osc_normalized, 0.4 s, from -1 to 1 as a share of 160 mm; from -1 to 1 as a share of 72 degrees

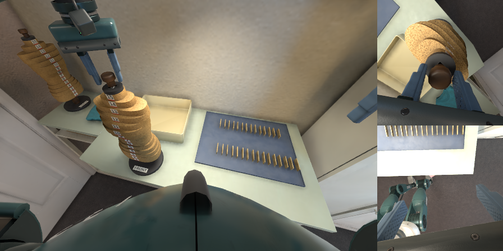R 300 -358 460, 0 0 -100, 0 -100 0, 110. L 435 225 448, -1 1 -100, -35 94 1, 41. Base. Head 2 48. Camera 108 3 633, 67 2 -74, 4 -100 0

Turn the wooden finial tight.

[0.000, 0.000, 0.000, 0.000, 0.000, 0.000, -1.00, 0.002, -0.002, -0.003, 0.007, 0.000, 0.622, 0.25, 0.000, 0.000, 0.000, 0.000, 0.000]
